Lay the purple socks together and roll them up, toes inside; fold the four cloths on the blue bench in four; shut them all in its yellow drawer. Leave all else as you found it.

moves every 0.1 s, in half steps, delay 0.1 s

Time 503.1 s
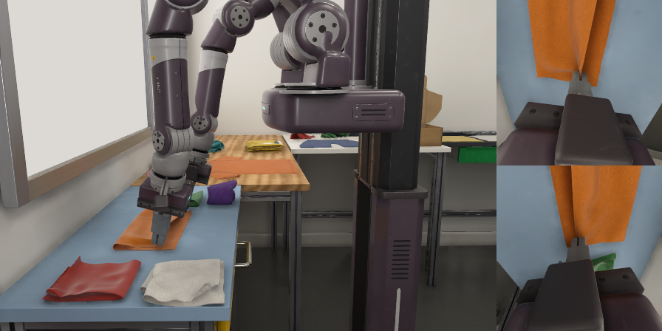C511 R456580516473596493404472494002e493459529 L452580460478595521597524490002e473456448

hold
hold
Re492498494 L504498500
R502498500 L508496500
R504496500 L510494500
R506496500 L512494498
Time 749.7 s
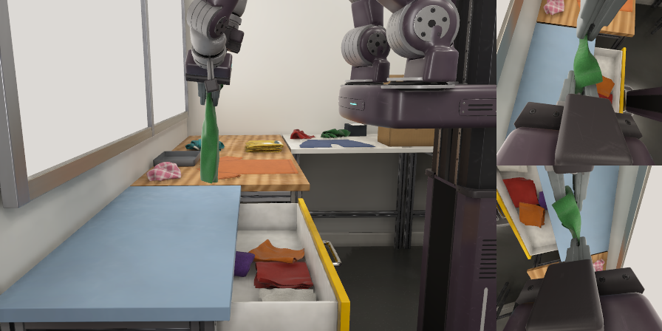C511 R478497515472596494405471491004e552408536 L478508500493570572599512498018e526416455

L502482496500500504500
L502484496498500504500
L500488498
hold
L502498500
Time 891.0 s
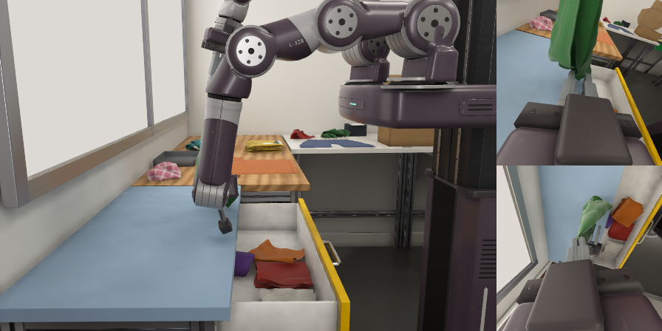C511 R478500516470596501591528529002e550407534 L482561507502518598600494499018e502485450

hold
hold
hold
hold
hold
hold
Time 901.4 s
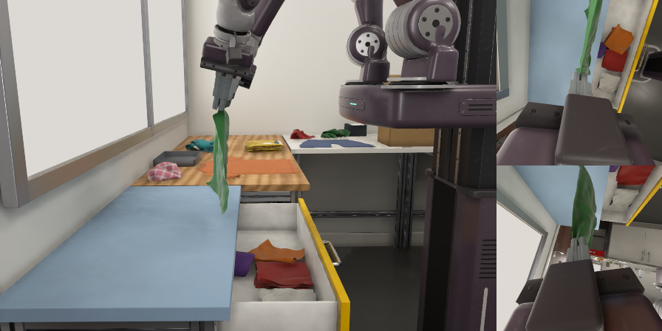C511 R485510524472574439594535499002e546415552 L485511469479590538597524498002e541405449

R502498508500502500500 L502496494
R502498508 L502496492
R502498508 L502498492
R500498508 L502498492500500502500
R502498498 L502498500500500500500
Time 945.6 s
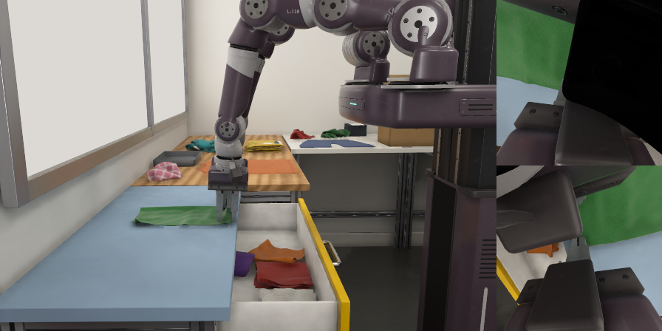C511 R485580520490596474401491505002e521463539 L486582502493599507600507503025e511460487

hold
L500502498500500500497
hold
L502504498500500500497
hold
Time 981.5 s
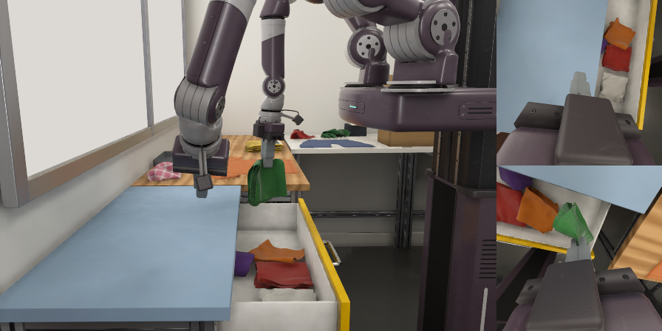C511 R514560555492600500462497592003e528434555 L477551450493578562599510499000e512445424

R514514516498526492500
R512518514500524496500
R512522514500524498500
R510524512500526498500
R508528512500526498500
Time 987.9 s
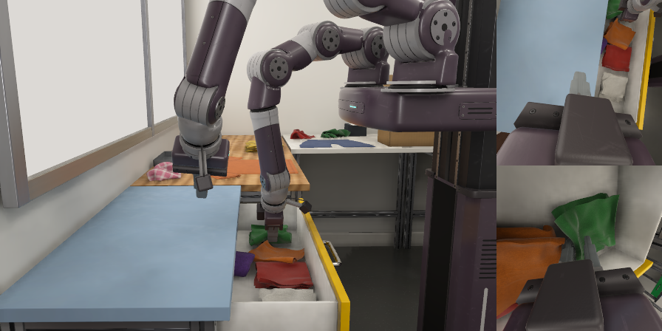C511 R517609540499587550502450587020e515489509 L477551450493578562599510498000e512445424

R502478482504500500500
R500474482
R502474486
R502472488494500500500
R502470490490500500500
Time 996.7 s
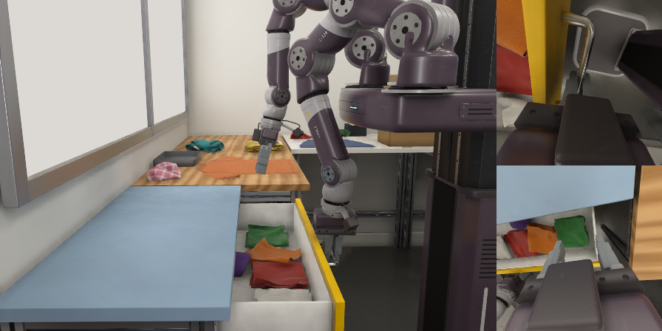C511 R509565564476597493500507600060e533441564 L548608493494599510600506499012e538485503

L460500499500502514500
L460500499500502516500
L460500499500502520500
L460500499500502522500
L460500499500502520500
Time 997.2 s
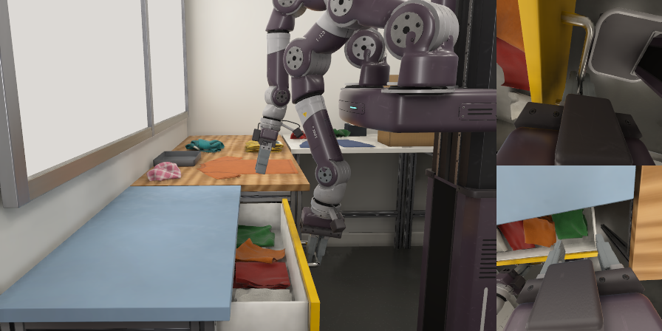C511 R509565564476597493500507600060e533441564 L537608493479597510598521499012e536486501

L460498499502502520500
L460498499502502520500
L460498499500502518500
L460498499500502518500
L460498499500500518500
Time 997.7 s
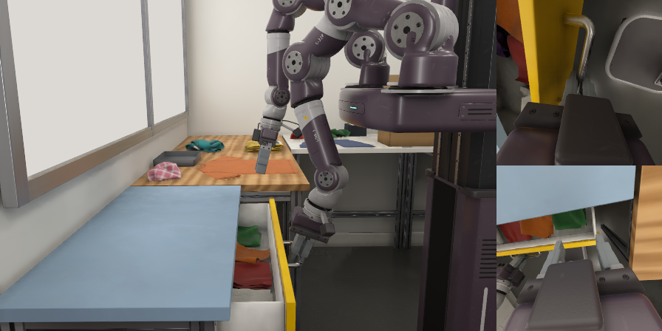C511 R509565564476597493500507600060e533441564 L526608493463592511593537499012e535488500

L462498499500502518500
L462498499500502516500
L462498499500502514500
L462498499500502514500
L462498499500502514500
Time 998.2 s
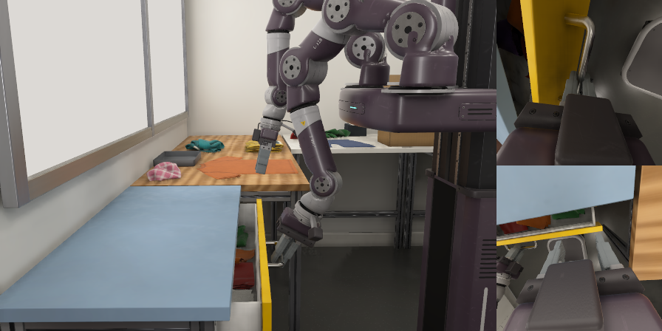C511 R509565564476597493500507600060e533441564 L515607493450586511586551499012e532491497

L462498499500502512500
L462498499500502510500
L462498499
L466498499498502504500
L474498498
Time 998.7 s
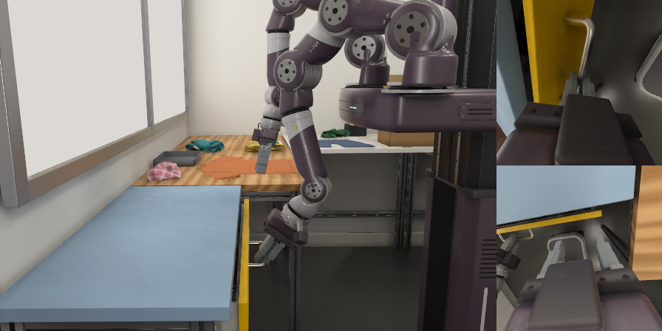C511 R509565564476597493500507600060e533441564 L505607493443582512582557499012e529492494

L482498498500500504500
hold
L500500498
L504500498500502500500
hold
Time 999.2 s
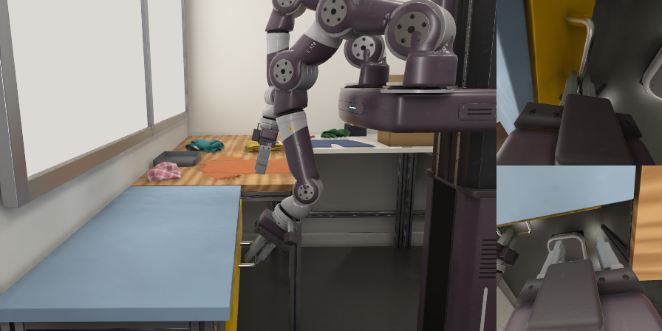C511 R509565564476597494500507600060e533441564 L500607493441580511581559499012e527493492

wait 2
L502500498
L500500498
L498500498
L500500498
L504500498
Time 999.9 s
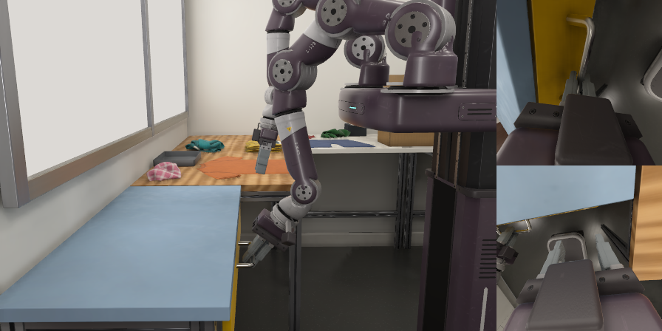C511 R509565564476597494500507600060e533441564 L498607494441580511580559499012e526493491

L506500498
L508500498
L506500498
L504500498
L502500498
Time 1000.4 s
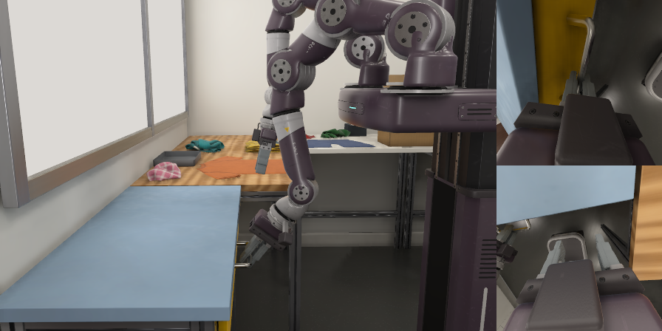C511 R509565564476597494500507600060e533441564 L497607494441580512580559499012e526492491

L498500498
L498500500498502498500
L496500500
R500498498 L494500500
L490500500
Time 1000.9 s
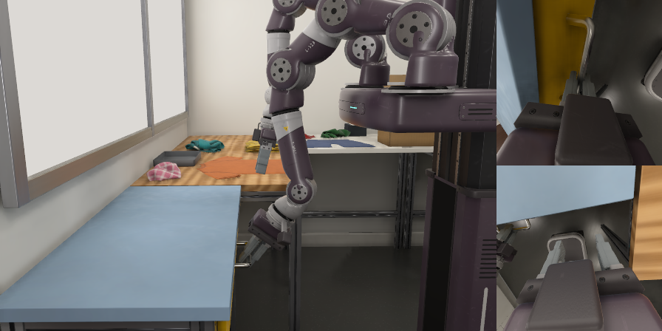C511 R509565564476597494500507600060e533441564 L497607494442581512581558499012e525492491

L488500500
L500500498500500500500
hold
hold
L500500500500502502500
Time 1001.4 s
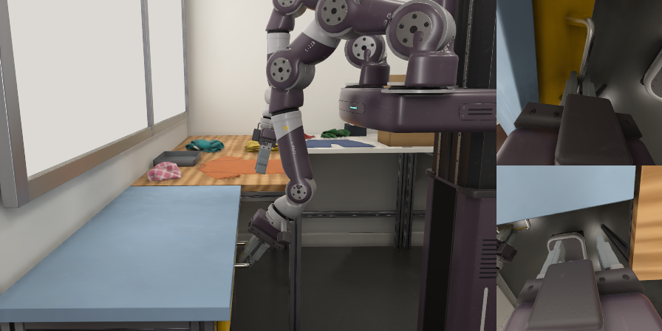C511 R508565564476597493500507600060e533441564 L497607494443581511582558499012e525492491

hold
hold
L500500500500502500514
hold
hold
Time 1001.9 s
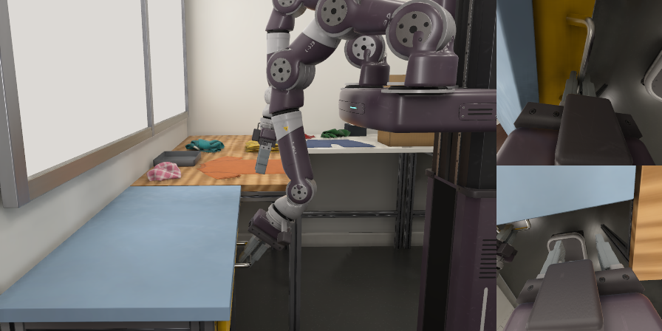C511 R509565564476597494500507600060e533441564 L497607494442581511581558499026e525492491

L502498498
L504496498
L508490498
L512482496
L516476496
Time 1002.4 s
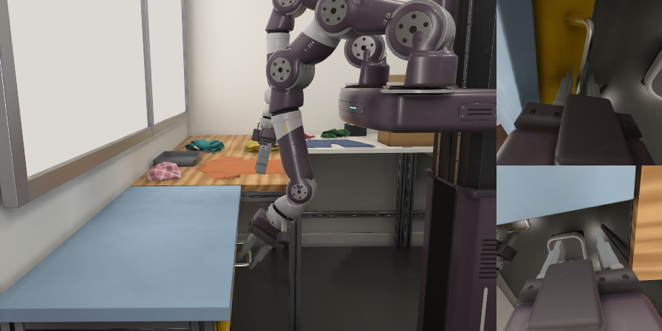C511 R509565564476597494500507600060e533441564 L498606493442581512581558498026e525490491

L520474496
L520472496
L518474496
L516480496
L510486498
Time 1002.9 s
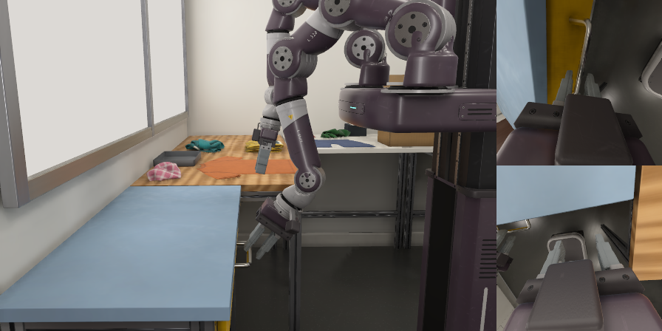C511 R509565564476597493500507600060e533441564 L502599492442581512581558498026e527485493

hold
L502498498
hold
hold
R504496498500500500525 L514488490502502496540
R508494498 L524478482504502492540
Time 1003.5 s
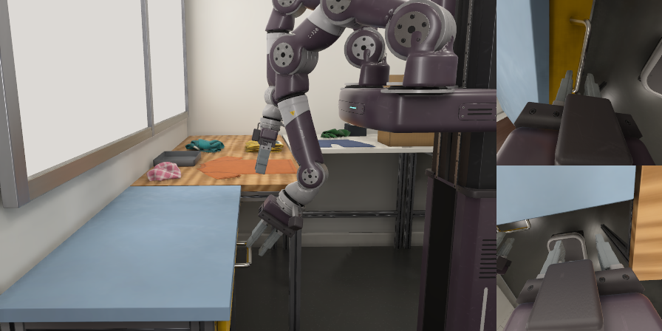C511 R509565564476597493500507600062e533441564 L504597492443581512582557498027e527483492

R512490498 L532468473504502488540
R514488498500500498500 L537462469506502484527
R516490498 L539460465506504482500
R516490498 L537460461506504482500
R514490498 L531462457506502482500
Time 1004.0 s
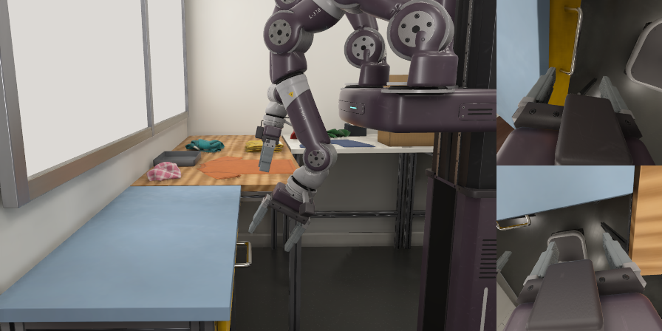C511 R512563564477597493500507600085e534439564 L512588484454587517588547498085e523473485

R516490498500500498500 L525462456506502482500
R516490498 L521462454506502480500
R514488498502500498500 L517464450506502480500
R514488498 L517464448506502482500
R514490498500500498500 L517464450506502482500
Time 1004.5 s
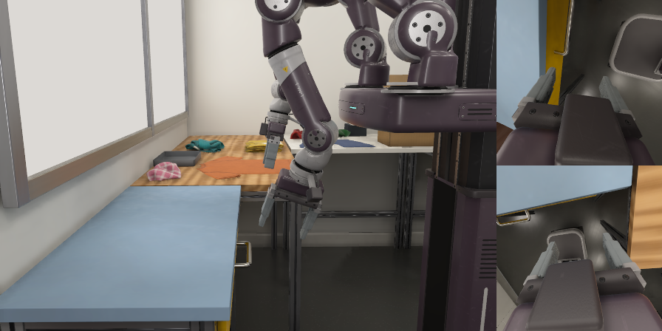C511 R516560564478597494500506600085e538435564 L519577470472593523596529498085e517457459

R512492500 L513470462504500484500
R510496500 L510480474502500488500
L506490486
R502498500
hold
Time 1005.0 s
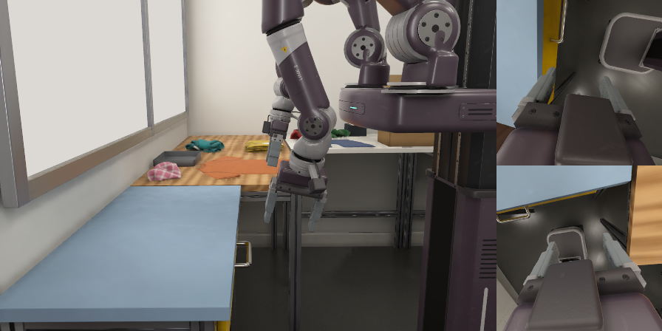C511 R517559564479598494500507600085e538434564 L521573464480595525598521498085e517451449

hold
hold
hold
hold
hold
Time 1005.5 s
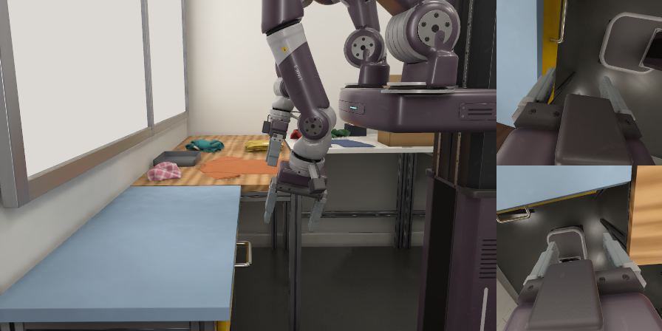C511 R517559564479598494500507600085e538434564 L521573464480595524598521498085e517451449

hold
hold
hold
hold
hold
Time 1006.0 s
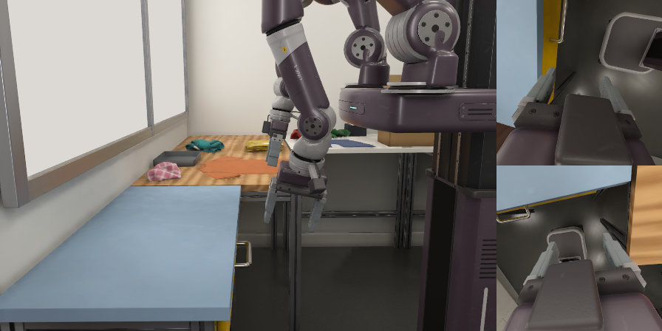C511 R517559564479598494500507600085e538434564 L521573464480595524598521498085e517451449

done
